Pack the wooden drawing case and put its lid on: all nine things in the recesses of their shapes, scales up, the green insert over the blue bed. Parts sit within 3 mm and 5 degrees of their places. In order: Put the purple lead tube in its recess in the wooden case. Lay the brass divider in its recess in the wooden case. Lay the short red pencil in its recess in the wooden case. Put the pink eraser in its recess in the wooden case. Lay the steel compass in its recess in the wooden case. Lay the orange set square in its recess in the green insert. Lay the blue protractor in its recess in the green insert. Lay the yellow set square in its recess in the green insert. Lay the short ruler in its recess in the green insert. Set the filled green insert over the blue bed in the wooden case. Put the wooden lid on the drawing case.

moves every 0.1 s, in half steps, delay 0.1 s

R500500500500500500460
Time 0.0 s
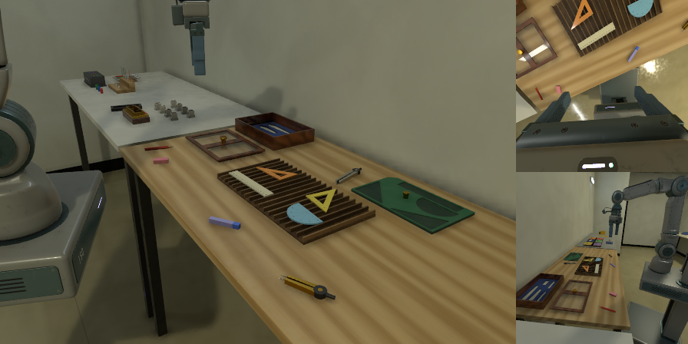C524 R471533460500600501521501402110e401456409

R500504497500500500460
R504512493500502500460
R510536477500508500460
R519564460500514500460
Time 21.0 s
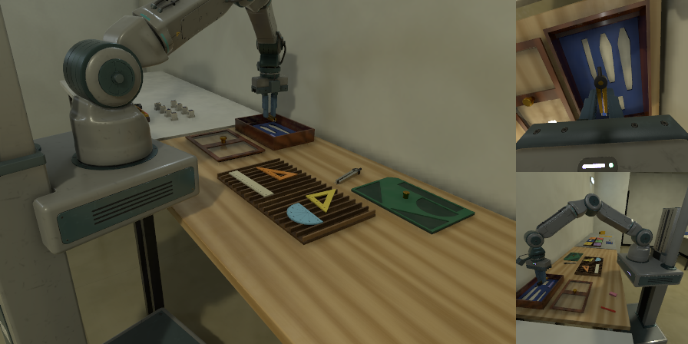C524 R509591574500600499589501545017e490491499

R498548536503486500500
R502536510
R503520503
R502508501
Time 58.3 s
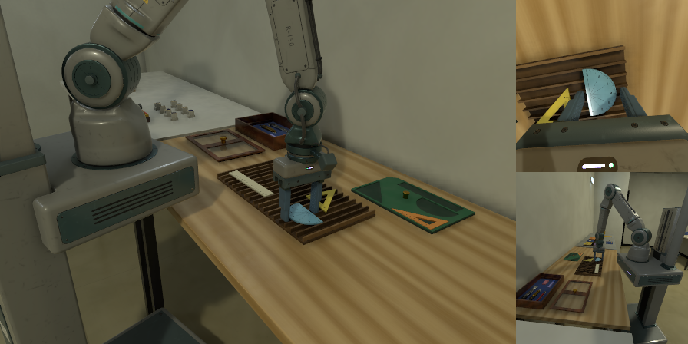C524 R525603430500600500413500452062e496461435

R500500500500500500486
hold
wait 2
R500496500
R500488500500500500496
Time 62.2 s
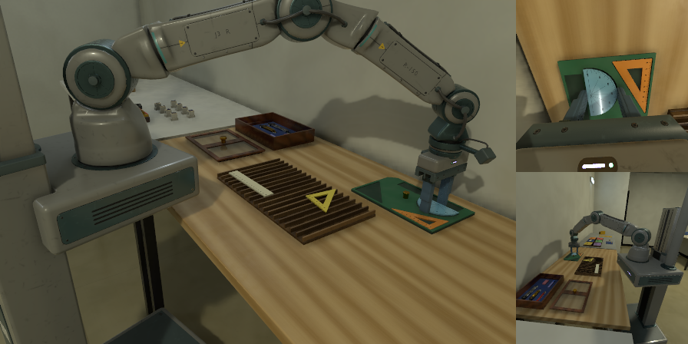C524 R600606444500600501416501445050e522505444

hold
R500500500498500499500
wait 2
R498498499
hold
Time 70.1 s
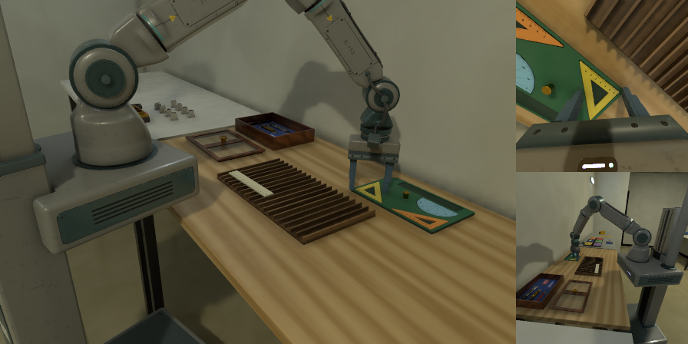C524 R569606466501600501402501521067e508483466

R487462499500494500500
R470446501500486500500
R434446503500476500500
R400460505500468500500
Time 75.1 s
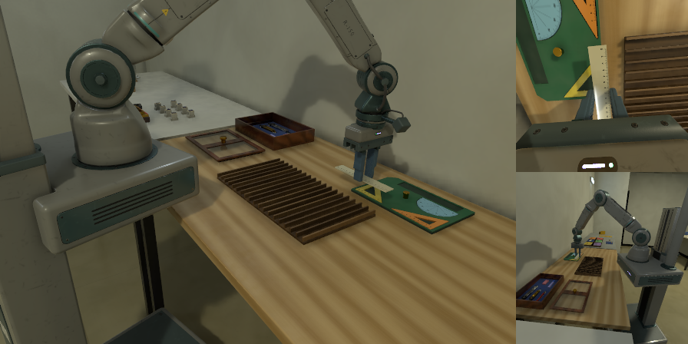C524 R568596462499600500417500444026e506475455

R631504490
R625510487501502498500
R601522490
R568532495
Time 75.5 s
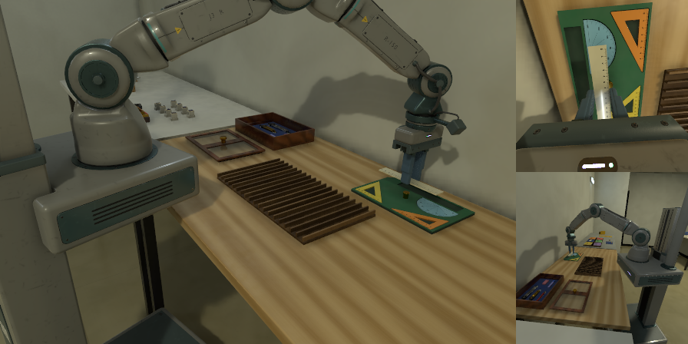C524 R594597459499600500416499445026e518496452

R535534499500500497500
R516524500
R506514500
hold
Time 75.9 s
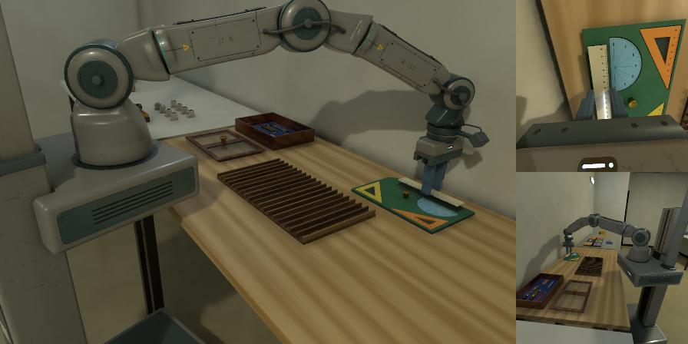C524 R604604459500600500416500445026e523511451

hold
hold
R499504502
R499508504
R499510504
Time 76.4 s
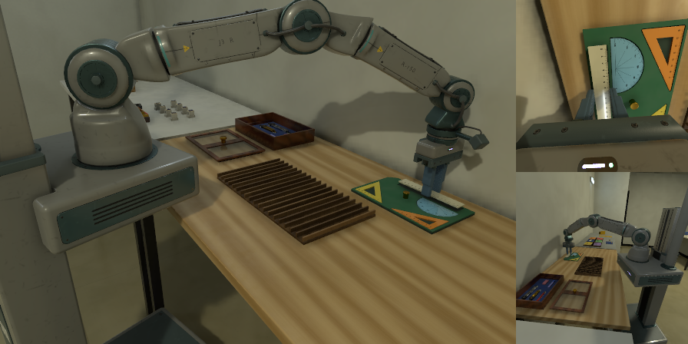C524 R604604459500600500416500445026e523511451

R500506503501500498500
hold
hold
R498500499500500500510
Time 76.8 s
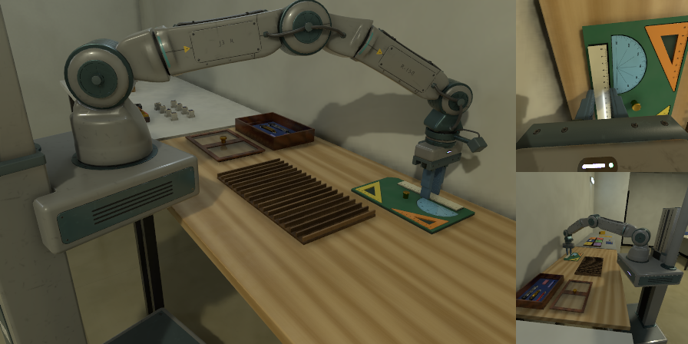C524 R604606459500600501416501446026e523512451

R498500499500500500508
hold
R500500500
hold
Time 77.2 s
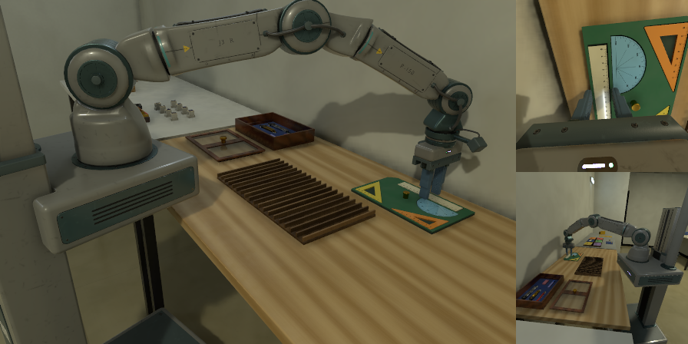C524 R604606459501600501416501446034e523511451

R500494500
R500484500500504500500
R494470498500524500500
R488462495500546500500
R480462493500564500500
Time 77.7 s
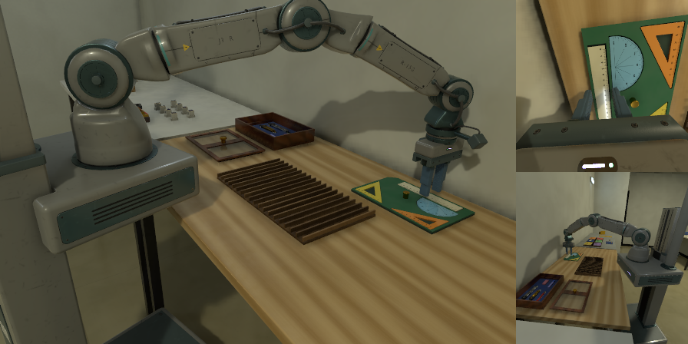C524 R603603459501600501413501451034e522509451

R471472488500574500500e486448504
R467484487500578500500e483452507
R466492484500578500500
R465496485500578500500
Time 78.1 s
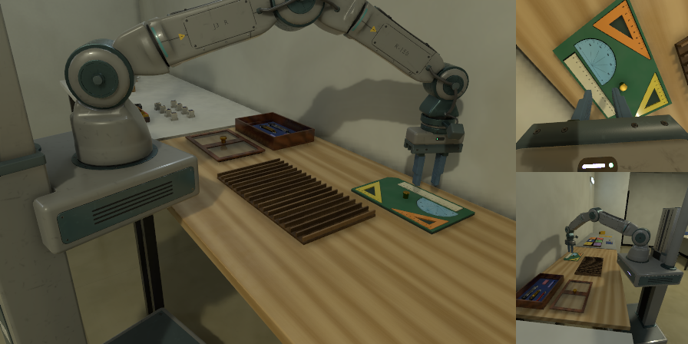C524 R598597457501600501400501498034e519499452

R464498487500578500500
R461498487500578500500
R463500491499576502500
R479500508499566502500
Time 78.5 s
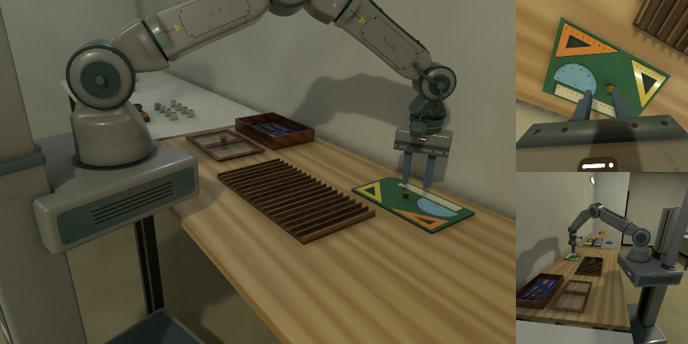C524 R591597454501600500414500550034e515492456

R499504523500550500500
R506508524500528500500
R505508512
R503504505500502500500
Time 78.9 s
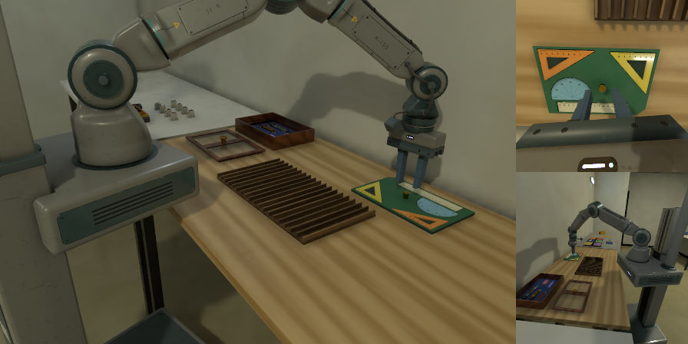C524 R589597456500600500438500578034e514492461

hold
hold
hold
R500514500500500500491
R501526498
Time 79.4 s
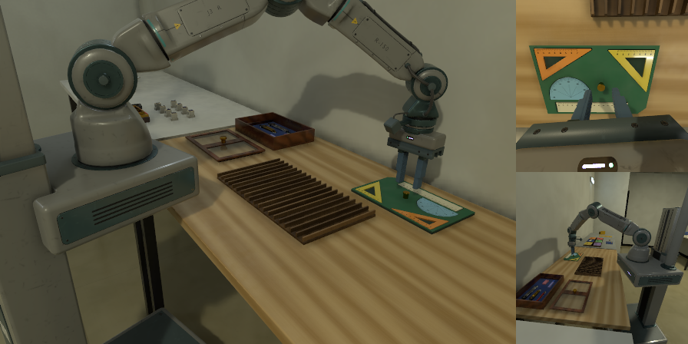C524 R589598457500600500438500579034e514493462

R501532498
R500526500
R499520502
R500514500
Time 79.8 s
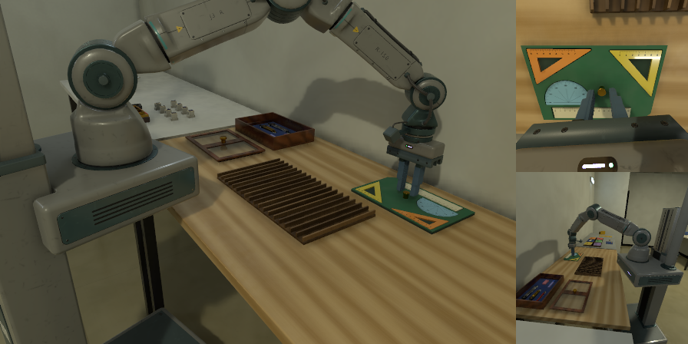C524 R589603457500600500438500579025e516496462

R500508500
hold
R500500500
hold
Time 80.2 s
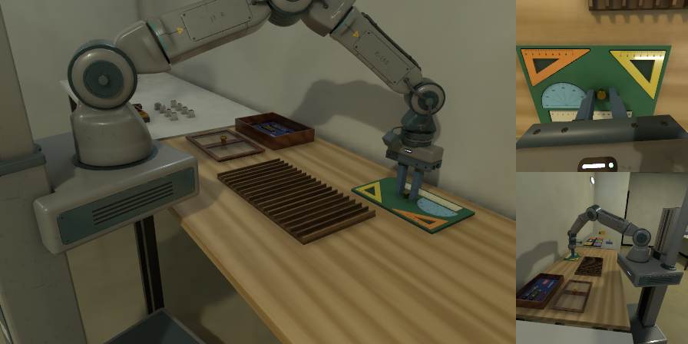C524 R589605457500600500438500579025e516497462

R500500500500500500483
hold
hold
hold
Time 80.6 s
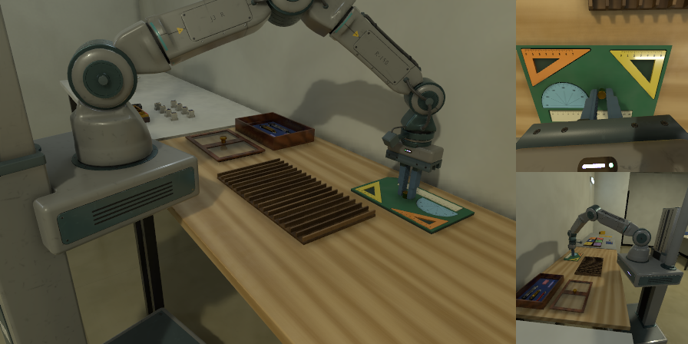C524 R589605457500600500438500579014e516497462

R500498500
R500494500
R500484500500498500500
R499466502500492500500
R493450505500484500500
R480434520500474500500
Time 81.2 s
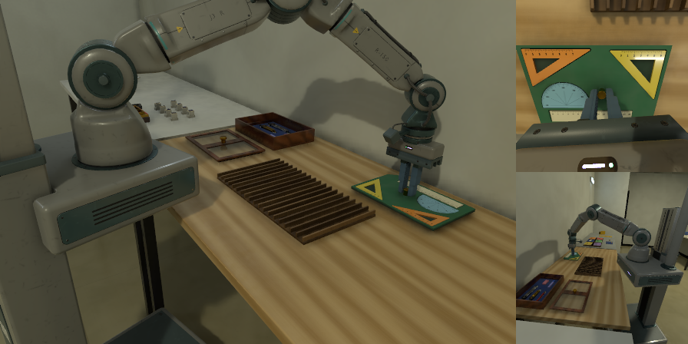C524 R589603457500600500438500578014e515495462

R464428535500464500500
R450442552500454500500
R439464561500448500500
R435486568500446500500
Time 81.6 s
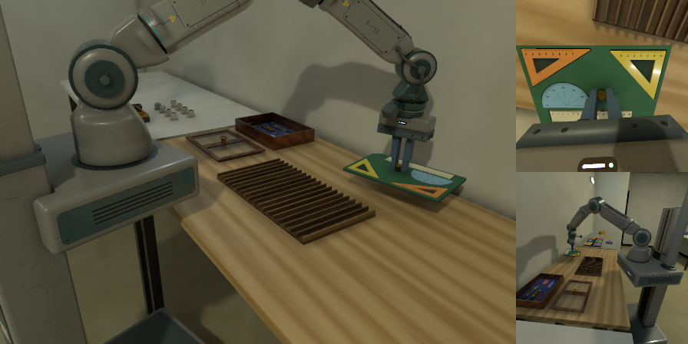C524 R583589463501600500420501560014e508483464

R435494568500444500500
R435498565500442500500
R438498562500440500500
R439500564500440500500e472470508
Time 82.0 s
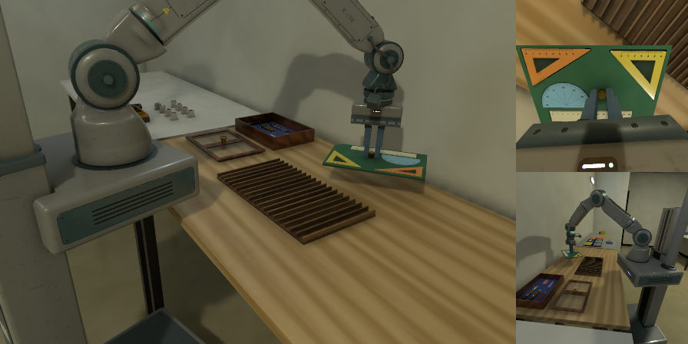C524 R570588477501600500403501524014e500474468

R442500563498440499500
R445500563498438499500
R446498565500438500500
R449498564500438500500
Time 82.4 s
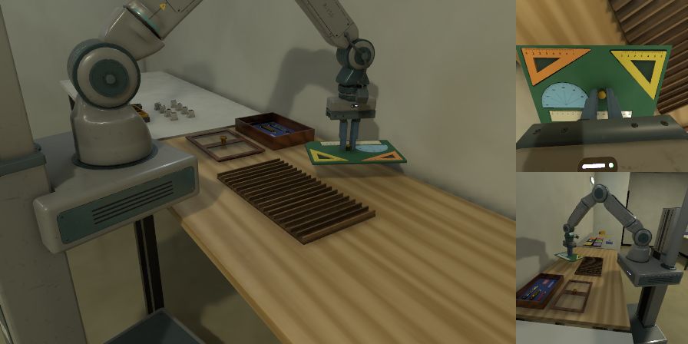C524 R558588490502600500402502481014e494469470

R449500564498438499500
R451500566498436499500
R452498567498436499500
R456498568500438500500
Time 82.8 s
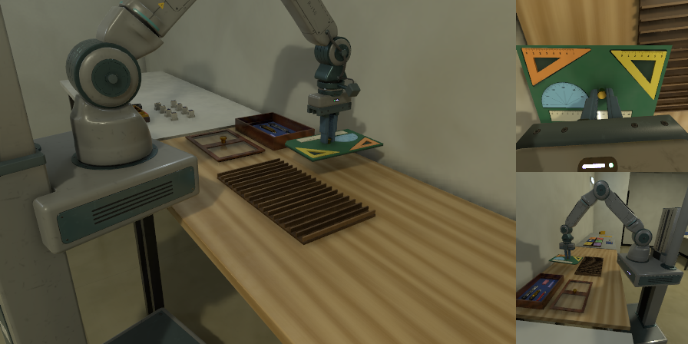C524 R547588503502600500420502440014e490466474

R457500571500438500500
R457500571498438499500
R459498571498438499500
R461498575498438499500e494510519
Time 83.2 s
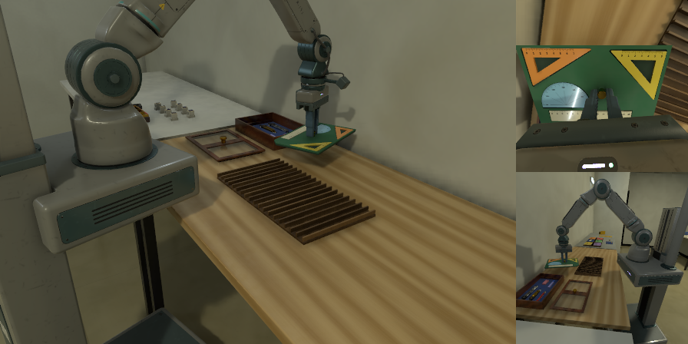C524 R538588517503600501454502411014e487466477

R463500576498440499500e497514521
R463500579498440499500e495516527
R462498583498440499500e495518530
R463498585498442499500e495522533
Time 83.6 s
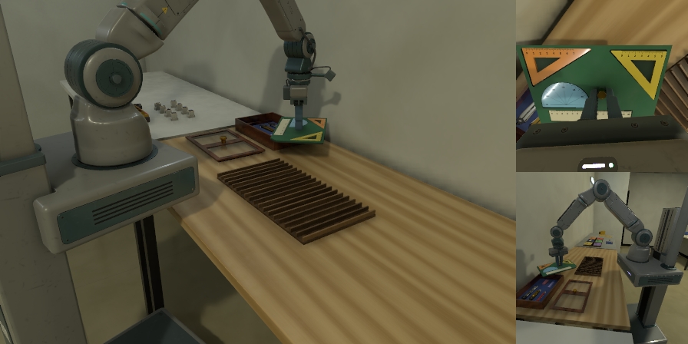C524 R530587533503600501495501400014e486469482

R462498586498444499500e495526536
R462500589498448499500e493530539
R463500590498450499500e493534542
R465502586498456499500e492536543
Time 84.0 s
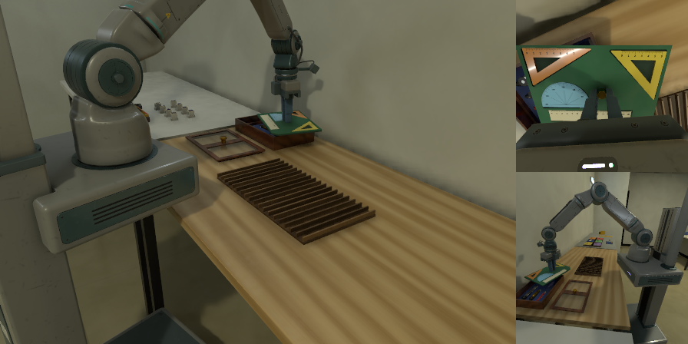C524 R522587551504600501535500406014e485474490

R466504579500462497500e491536540
R473510561500474497500
R483512541500484500500
R493512517500492500500
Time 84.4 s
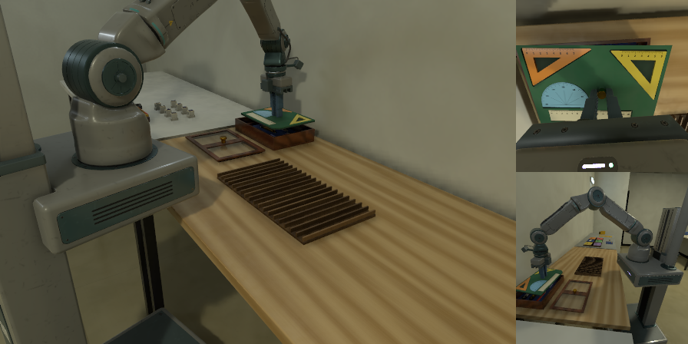C524 R515589567505600501559498419014e483481498

R499510504
hold
hold
R500500500
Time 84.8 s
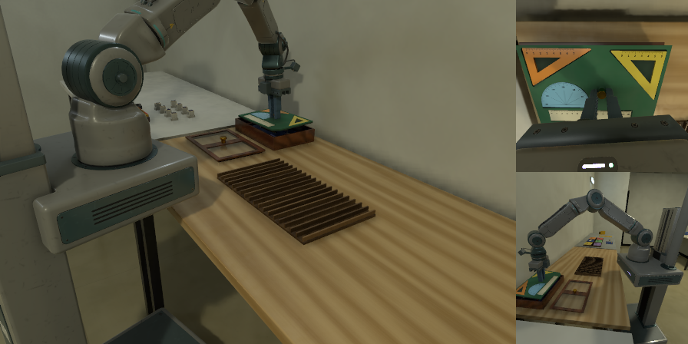C524 R514591569505600501562498421014e483484499

hold
hold
R500502500
R499504502
R499508502
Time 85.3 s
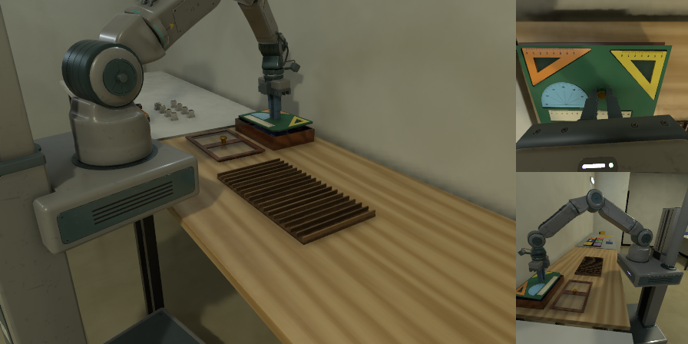C524 R514591569505600501562498421014e483484500

R500508500
R498508499
R494506500500500503500
R494506500
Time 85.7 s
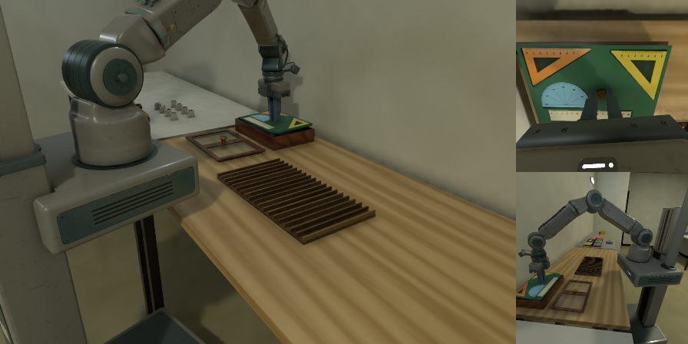C524 R514593569505600501562498421014e483485500

R500508500500500506500
R500510500500500506500
R500512500500500506500
R500510500
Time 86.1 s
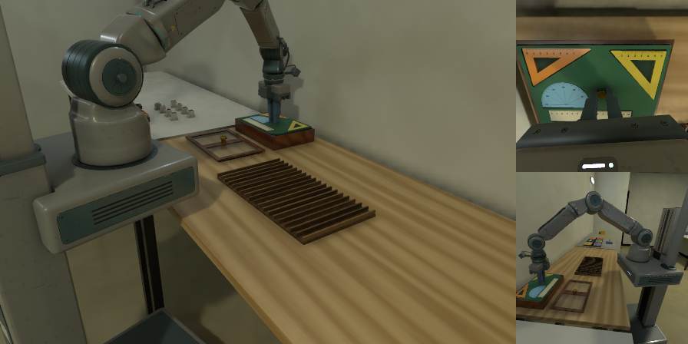C524 R514595569502600501562500421014e485487500

R500510500500500503500
R501512498
R501512498
R503512500
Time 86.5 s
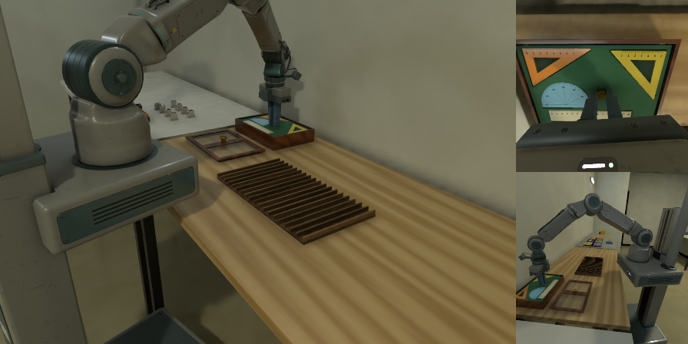C524 R514597569500600501562501421014e486489500

R502510501
R500508500
hold
hold
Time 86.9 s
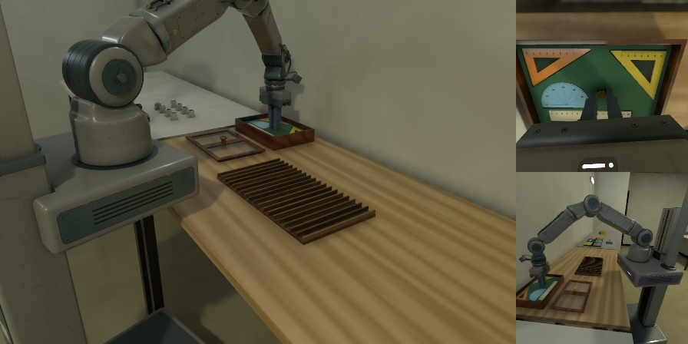C524 R514600569500600501562501421014e486490501

hold
R500500500500500500522
hold
hold
hold
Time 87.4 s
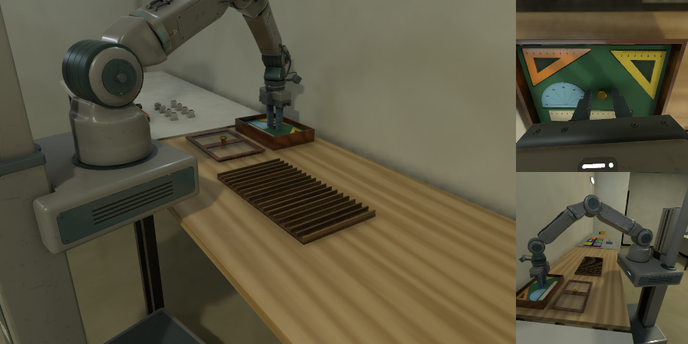C524 R514600569500600501562501421036e486491501

R500496500
R500490500
R494478498
R485462490
R462456477
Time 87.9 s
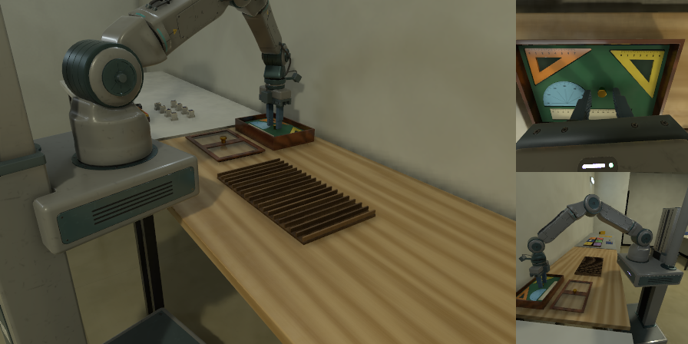C524 R513598569500600501562501421036e486489501

R429466457
R401480443
R388492434497500500500
R385498434
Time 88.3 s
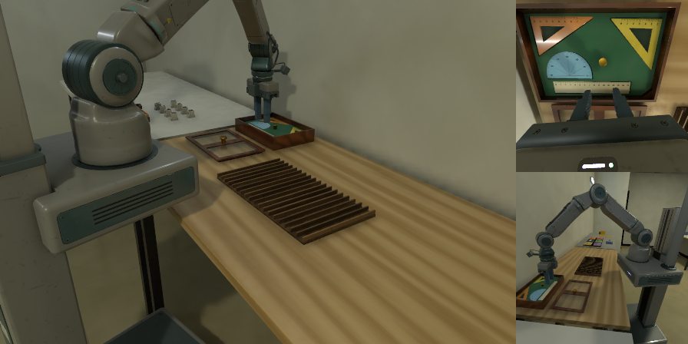C524 R501591562500600502562501421036e480476496

R388504434497502500500e449446482
R403508441
R428514455
R456518475
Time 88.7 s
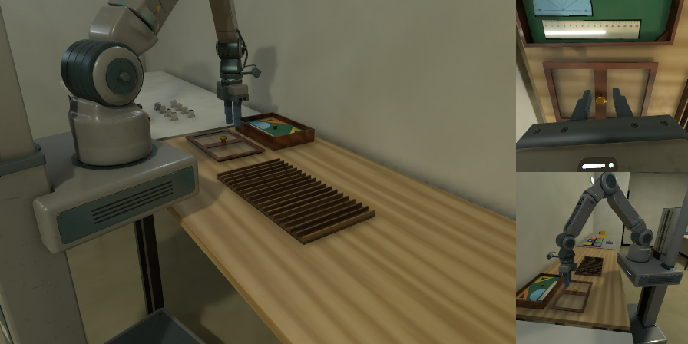C524 R478592548500600500561500421036e469465493

R482518490
R496512499
R500506500
hold
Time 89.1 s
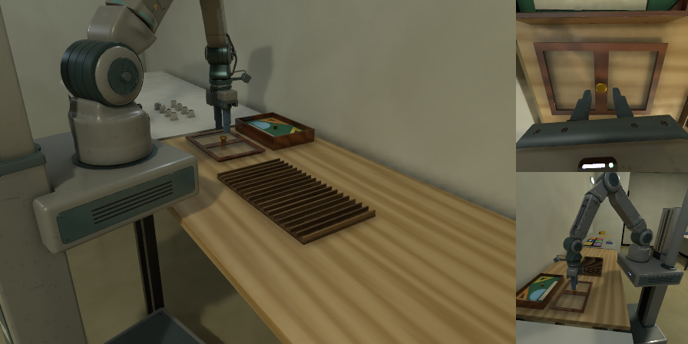C524 R473595545500600500561500421036e466464494

hold
R500514500500500500497
R497530500
R497536500
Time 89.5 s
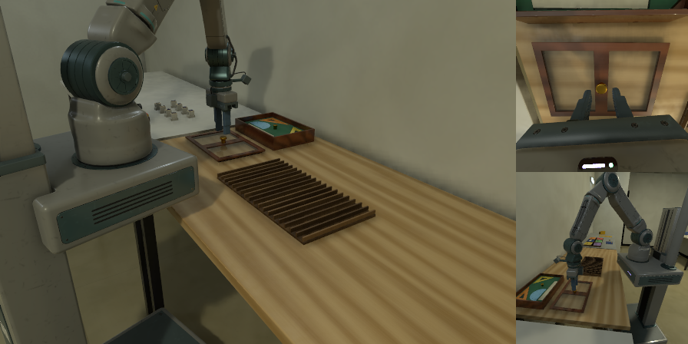C524 R473596545500600500561500421035e466465494

R499530502
R500522500
R500516500
R500510500
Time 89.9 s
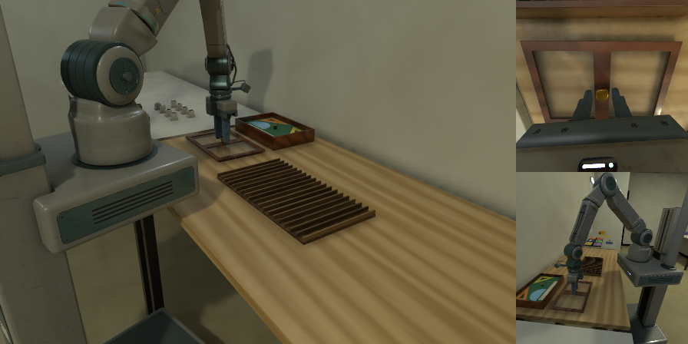C524 R472603545500600500561500421033e467469498

hold
hold
hold
R500498500500500500480
hold
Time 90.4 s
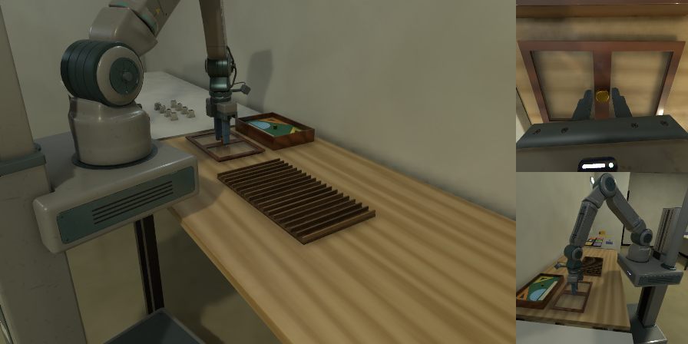C524 R472603545500600500561500421033e467469499

hold
hold
R500496500
R500490500
R503474500
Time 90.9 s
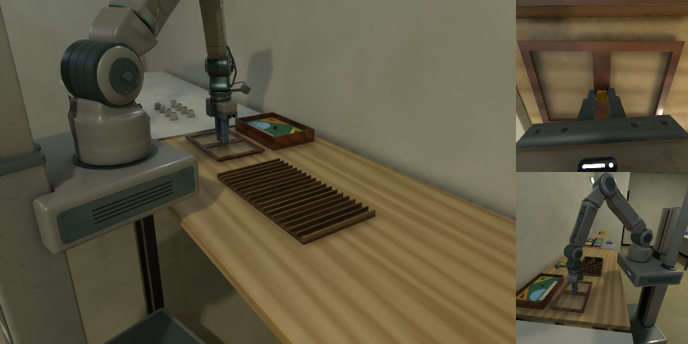C524 R472603545500600500561500421021e467469499

R506452502
R521434513501500498500
R544424528500500497500
R570436545500500497500
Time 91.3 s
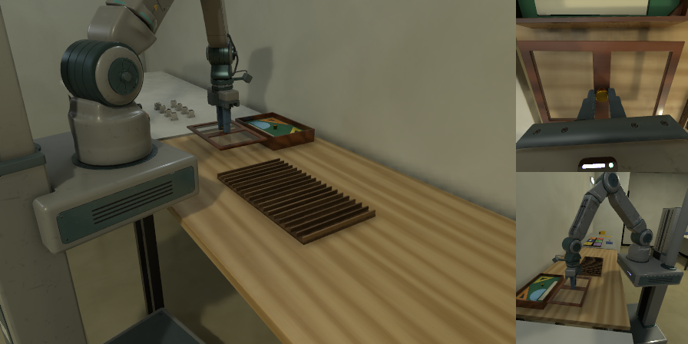C524 R475593547501600500561500421021e466465494

R587462558500498497500
R596484563501498496500
R599496566500498494500e546554524
R598500564e546562527
